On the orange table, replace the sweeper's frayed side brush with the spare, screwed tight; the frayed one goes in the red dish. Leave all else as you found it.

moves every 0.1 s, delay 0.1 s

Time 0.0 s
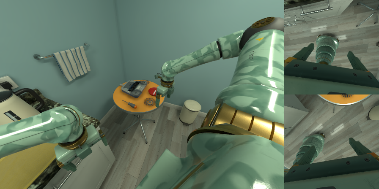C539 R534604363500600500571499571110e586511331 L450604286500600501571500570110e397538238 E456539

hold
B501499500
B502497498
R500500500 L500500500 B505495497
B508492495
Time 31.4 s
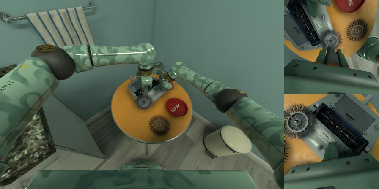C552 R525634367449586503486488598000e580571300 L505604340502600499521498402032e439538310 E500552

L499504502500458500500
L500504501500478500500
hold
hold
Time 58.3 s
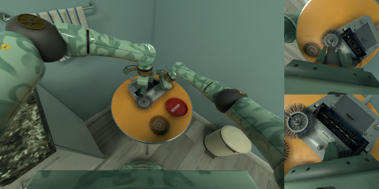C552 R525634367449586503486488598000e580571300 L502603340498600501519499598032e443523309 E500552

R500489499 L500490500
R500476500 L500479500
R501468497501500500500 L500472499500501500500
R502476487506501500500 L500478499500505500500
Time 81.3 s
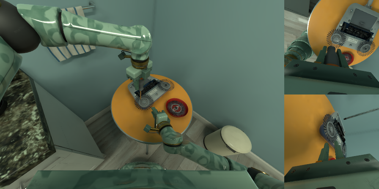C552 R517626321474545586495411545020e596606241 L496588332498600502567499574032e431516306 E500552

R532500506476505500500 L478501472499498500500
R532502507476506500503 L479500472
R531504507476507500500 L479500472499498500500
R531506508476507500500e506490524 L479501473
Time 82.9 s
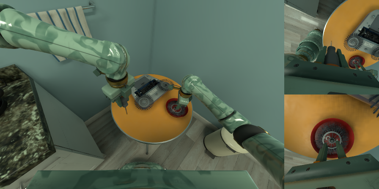C552 R560639335500600499525501597027e598591274 L479590310498600501564500577032e413510300 E500552

R499502500
L500499500
hold
hold
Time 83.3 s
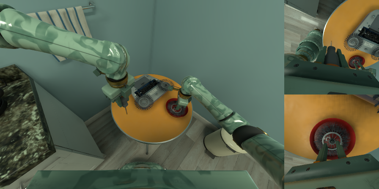C552 R560641335500600499525501597027e598592273 L479589310498600501564500577032e413510300 E500552

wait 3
R500502500
R500507502
R499511502
R499512501
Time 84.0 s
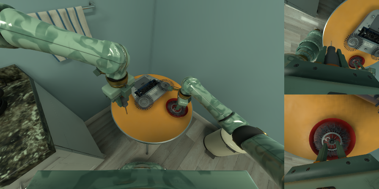C552 R560641335500600500525500597027e597592273 L479589310498600501564500577032e413510300 E500552

R500509500
R500505499
R500502499
hold
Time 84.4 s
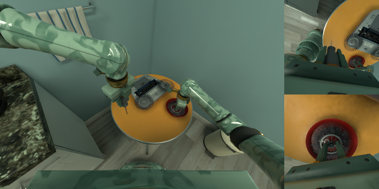C552 R560646336500600500525500597027e596594273 L479589310498600501564500577032e413510300 E500552

R500502500500501500473
hold
R500501499
hold
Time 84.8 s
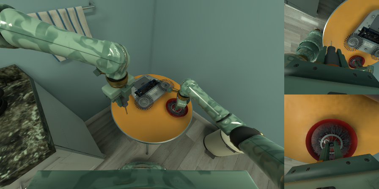C552 R560646336500600500525500597015e596594273 L479589311498600501564500577032e413510300 E500552

hold
hold
R500495499
R500490499
R500480500
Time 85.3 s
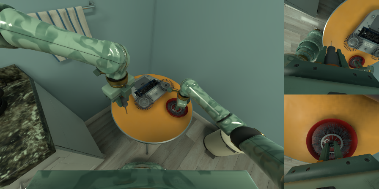C552 R560645336500600500526500597015e596593273 L479589310498600501564500577032e413510300 E500552

R498474500
R490474501500501500500
R479479501499502500500
R467480501499504500500
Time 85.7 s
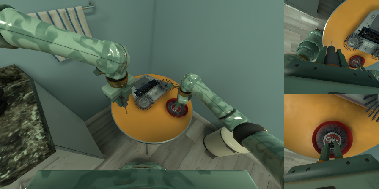C552 R557635336500600500527500596015e598590276 L479589311498600501564500577032e413510300 E500552

R460478502500505500500
R456479502500506501500e476494521
R455482502500506501500e473495520
R456487502500506500500e471495519
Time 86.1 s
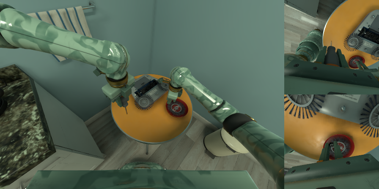C552 R541627337500600500534501594015e590587284 L479589310498600501564500577032e413510300 E500552

R456490502500505500500
R456493502500505501500
R456497502500505501500
R457501502500506500500
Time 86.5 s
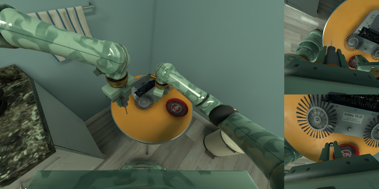C552 R522623338500600499541501591015e578585291 L479589310498600501564500577032e413510300 E500552

R458503502500506500500e462500506
R463505502501505501500
R471505501501503501500
R485505500501502500500
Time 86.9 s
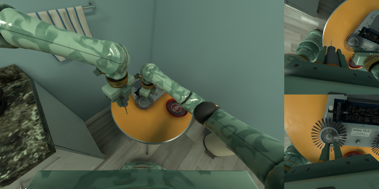C552 R506625339500600500548500588015e563584294 L479589310498600501564500577032e413510300 E500552

R495504500
hold
hold
hold
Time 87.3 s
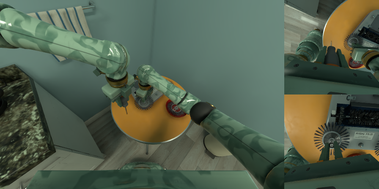C552 R504627339500600500549500587015e559584294 L479589310498600501564500577032e413510300 E500552

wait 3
R500503500
R501506500
R500508500
R500508500
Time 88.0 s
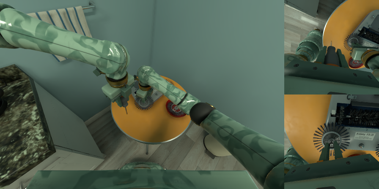C552 R504628339500600500549500587015e559585294 L479589310498600501564500577032e413510300 E500552

R500506499
R500504499
R500502500
hold
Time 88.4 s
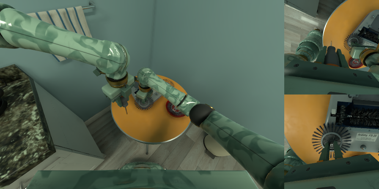C552 R504631339500600500549500587015e559586293 L479589310498600501564500577032e413510300 E500552

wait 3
R500500499
hold
R500501500
hold
R500501499
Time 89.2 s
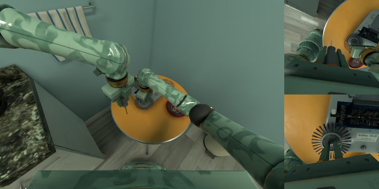C552 R504631339500600500549500587015e559586293 L479589310498600501564500577032e413510300 E500552

hold
hold
hold
R500499500500500500512
hold
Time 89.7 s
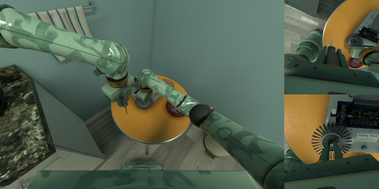C552 R504632339500600500549500587015e559586293 L479589310498600501564500577032e413510300 E500552

hold
hold
R500494499
R500484499
R503480503500498502497
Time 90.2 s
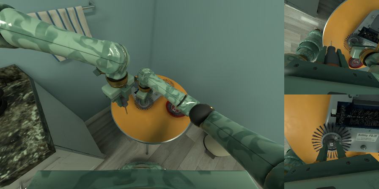C552 R504630339500600500549500587027e559586293 L479589310498600501564500577032e413510300 E500552

R508485509500493505500
R513490516501489509495
R517492521502485512500
R519493524503483513494 L503499503500499500500
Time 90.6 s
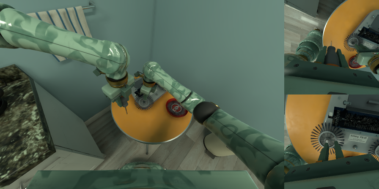C552 R506625343493600500541503591019e563584294 L479589310498600501564500577032e413510300 E500552

R520495524505482513500 L508499509500496500500
R521497525506482513496 L513499516500494500500
R521499525506482514500 L518500522500492499500
R520501525507483514500 L521502525500491499500
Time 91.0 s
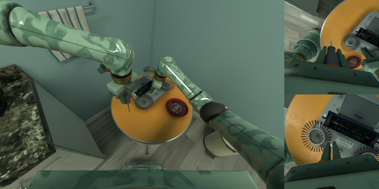C552 R515623354472596501513503599008e569584294 L483589315498600501559501581032e416510301 E500552

R519503524508483513500 L521504527500491500500
R518505522509485512492 L521506527501491500500
R515505518508488510500 L521507526501491499500
R510510512506492507500 L521509526501491499500
